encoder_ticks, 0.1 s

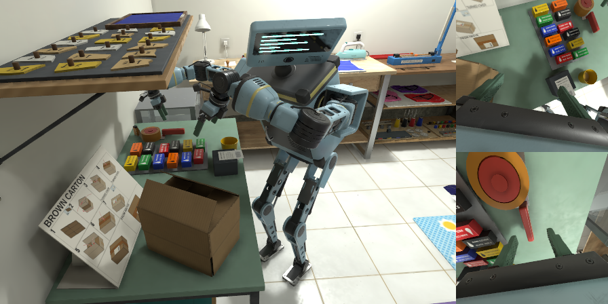R joints 75 92 -53 75 -81 102 22, 323 -660 124, -23 19 -95, -61 -79 -1, 60. L joints 127 17 -74 96 -83 80 10, 483 -55 319, 15 -44 -88, -95 -32 0, 110. Torso joints 408. Base. Camera 1075 756 802, -56 -65 -51, -74 67 -4
2901,3092,1443,2903,1131,3206,2297,60,3489,2241,1205,3139,1104,2958,2166,110,408,0,0,2048

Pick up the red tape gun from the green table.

2856,3073,1408,2902,1148,3120,2319,60,3489,2240,1205,3138,1104,2958,2166,110,408,0,0,2048
